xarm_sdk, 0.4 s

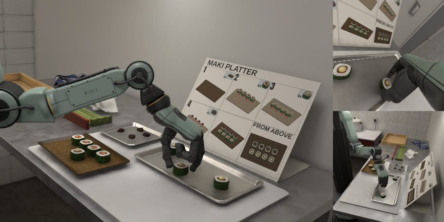R 666 -156 43, -1 0 -100, 87 -50 0, 26, tips 19 24 149, 20 87 150, 8 52 90, -13 49 80. Base. Camera 302 -1022 473, 32 90 -29, 95 -32 7
arm.set_servo_cartesian([665.9, -155.8, 42.8, -179.7, 0.1, 60.1])
arm.set_gripper_position(194)
arm.move_thumb(19.4, 24.2, 148.6)
arm.move_index(19.9, 87.0, 149.7)
arm.move_middle(8.2, 52.2, 89.7)
arm.move_ring(-13.1, 48.6, 79.5)
base.move(0.0, 0.0, 0.0)

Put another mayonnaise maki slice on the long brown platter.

arm.set_servo_cartesian([666.1, -155.7, 40.3, -179.9, 0.1, 60.1])
arm.set_gripper_position(130)
arm.move_thumb(19.5, 30.4, 148.6)
arm.move_index(20.0, 80.8, 149.7)
arm.move_middle(8.2, 52.3, 89.8)
arm.move_ring(-13.1, 48.9, 79.1)
base.move(0.1, 0.0, 0.0)
